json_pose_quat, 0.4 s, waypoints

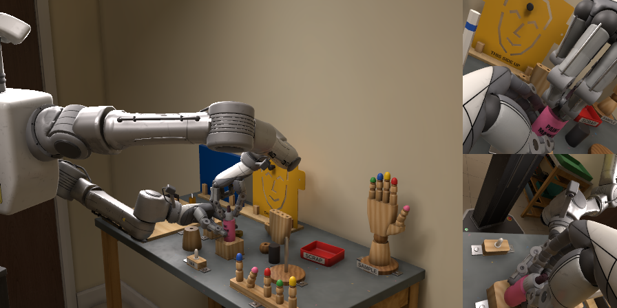R 421 -460 948, 1 1 -100, -43 90 0, 17, tips 16 32 134, 26 65 136, 7 65 135, -11 46 60. L 423 -455 893, -7 -90 -43, -100 8 0, 24, tips 15 -29 134, 27 -70 135, 7 -70 135, -11 -47 60. Base. Camera -907 -1234 1521, 84 48 -25, 49 -87 -2
{"right": {"position": [0.421, -0.460, 0.948], "rotation": [0.008, -0.222, 0.975, 0.004], "gripper": 0.017, "thumb": [0.016, 0.032, 0.134], "index": [0.026, 0.065, 0.136], "middle": [0.007, 0.065, 0.135], "ring": [-0.011, 0.046, 0.060]}, "left": {"position": [0.423, -0.455, 0.893], "rotation": [0.393, 0.572, -0.620, 0.364], "gripper": 0.024, "thumb": [0.015, -0.029, 0.134], "index": [0.027, -0.070, 0.135], "middle": [0.007, -0.070, 0.135], "ring": [-0.011, -0.047, 0.060]}, "base": [0.000, 0.000, 0.000]}

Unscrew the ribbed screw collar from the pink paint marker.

{"right": {"position": [0.420, -0.460, 0.949], "rotation": [0.003, -0.625, 0.781, -0.001], "gripper": 0.002, "thumb": [0.017, 0.054, 0.126], "index": [0.024, 0.054, 0.132], "middle": [0.006, 0.056, 0.131]}, "left": {"rotation": [0.394, 0.572, -0.620, 0.364], "gripper": 0.010, "thumb": [0.018, -0.074, 0.113], "index": [0.023, -0.048, 0.126], "middle": [0.006, -0.048, 0.125]}, "base": [0.000, 0.000, 0.001]}
